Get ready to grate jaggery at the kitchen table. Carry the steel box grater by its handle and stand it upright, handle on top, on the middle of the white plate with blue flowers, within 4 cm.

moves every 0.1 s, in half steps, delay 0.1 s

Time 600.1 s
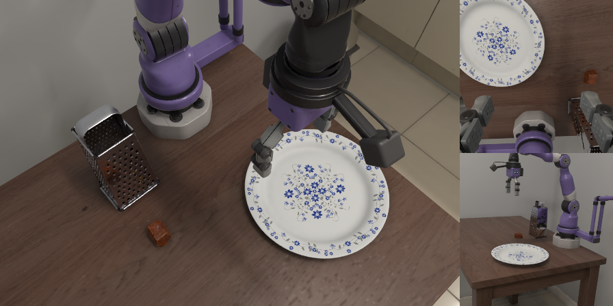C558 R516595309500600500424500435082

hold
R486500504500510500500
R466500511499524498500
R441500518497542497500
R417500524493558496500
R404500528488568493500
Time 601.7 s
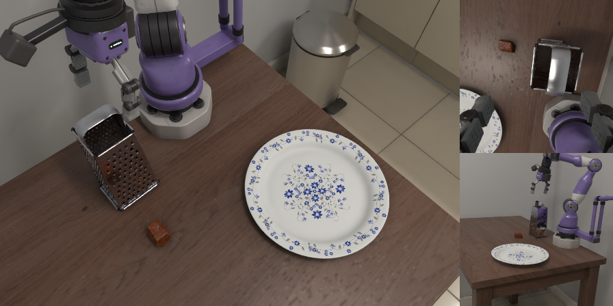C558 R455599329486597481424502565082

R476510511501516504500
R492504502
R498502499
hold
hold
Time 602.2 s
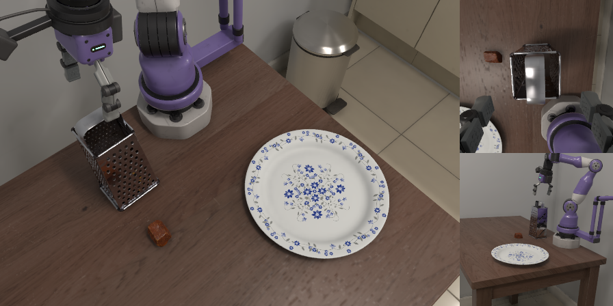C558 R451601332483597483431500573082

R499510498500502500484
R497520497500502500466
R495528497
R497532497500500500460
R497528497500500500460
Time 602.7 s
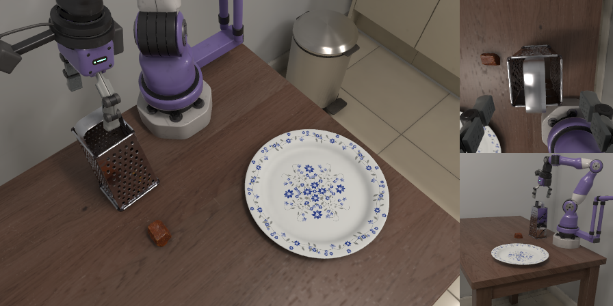C558 R450606331482597484432500573075

R498520499500500500468
hold
hold
hold
R499500498500500500464
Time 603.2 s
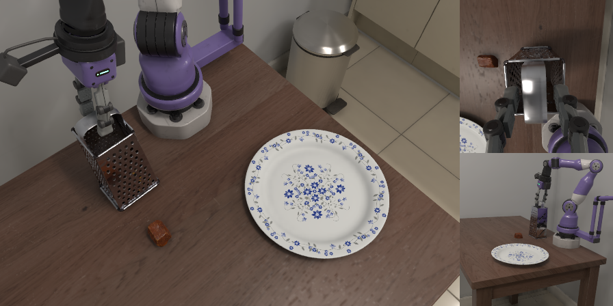C558 R450609330482597484432500573035

hold
R500500500
hold
hold
hold
R500490500
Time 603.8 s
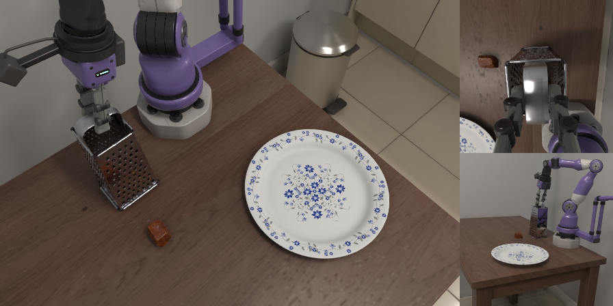C558 R450609330482597484432500573021

R500478500
R500470500
R500466500
R500470500
R500478500
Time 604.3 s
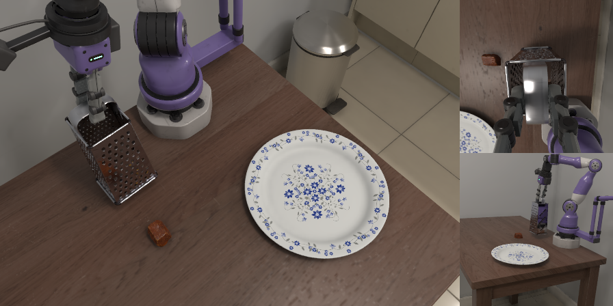C558 R450602330482597484432500573021

R500488500
hold
hold
R521498494500492500500
R546494488500484500500
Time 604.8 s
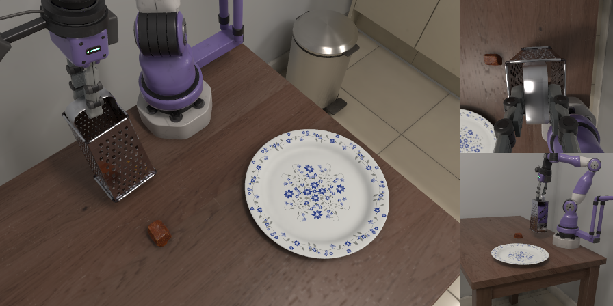C558 R450600330482597484431500573021

R572492483500474500500
R592492481499468498500
R604494485499466498500
R607494488499464498500
R606494492501464498500
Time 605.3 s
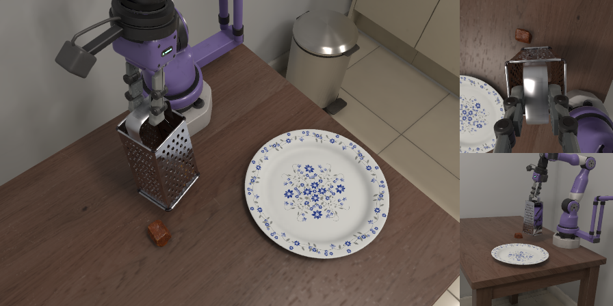C558 R473599326486597479415499552021

R607496496501464498500
R606498501499464498500
R604498503499464498500
R605500505501464498500
R603502506501462498500
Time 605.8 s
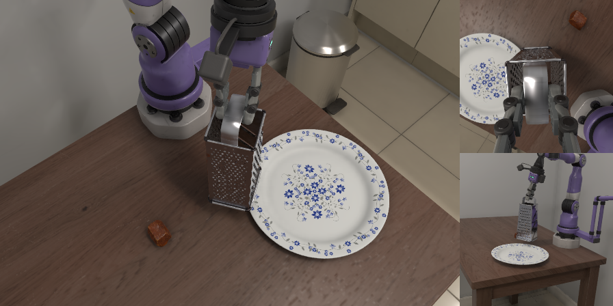C558 R502599325494597476402499521021

R600506504499462498500
R597508505499464498500
R588510505499466498500
R578510504500470500500
R559508503500476500500
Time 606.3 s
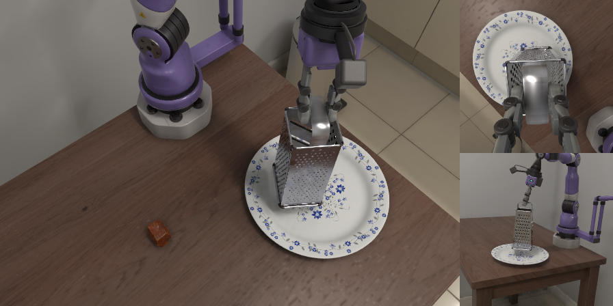C558 R528601327502597476401499488021

R542506501501482498500
R523504500
hold
hold
hold
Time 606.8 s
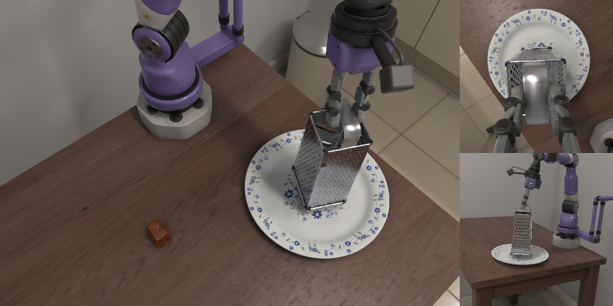C558 R535603327506597477402500478021

R499508498
R499516498
R500520500
R498520501
R500514500
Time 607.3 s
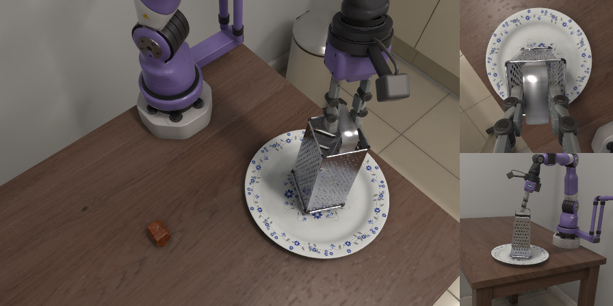C558 R535607327506597477402500478021

R500508500
R500504500
hold
R500502500
hold
R500498500
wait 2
R500500500
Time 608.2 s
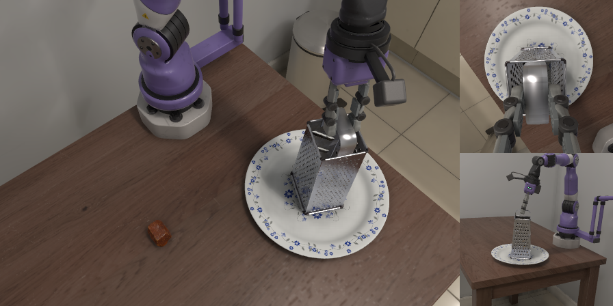C558 R535608327506597477402500478021

R500500500500500500524
R500500500
hold
hold
hold
hold
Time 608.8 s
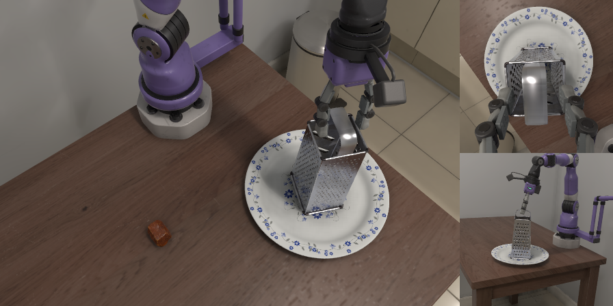C558 R535608327506597477402500478045

R500500500500500500536
R501490502
R499478504
R495466514
R494458524498500501500
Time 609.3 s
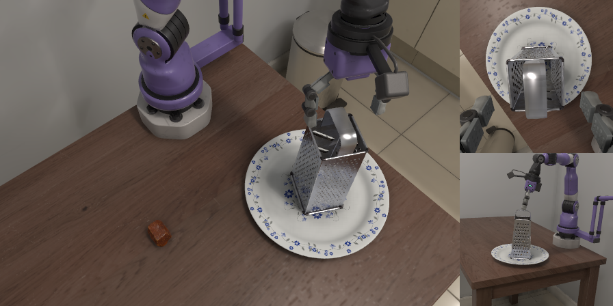C558 R535605328506597477402500478081

R493462537
R491476544
R491488538
R493496529
R494500516
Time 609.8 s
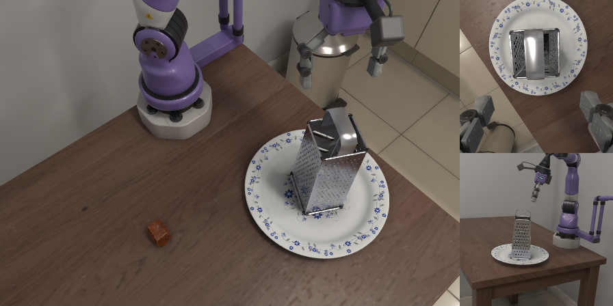C558 R533597337506597476403500478081

R497500505
hold
hold
hold
hold
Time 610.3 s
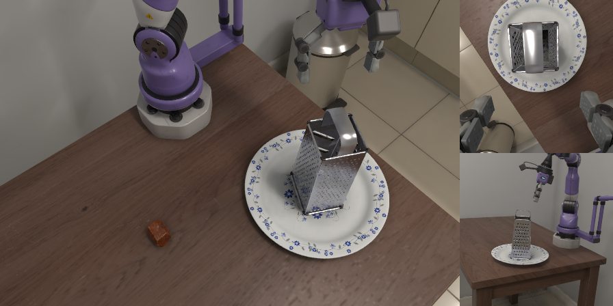C558 R533597339505597476402500478081

hold
hold
hold
hold
hold
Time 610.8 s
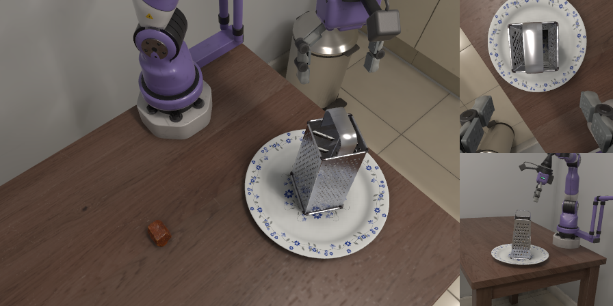C558 R533597339505597476402500478081

done
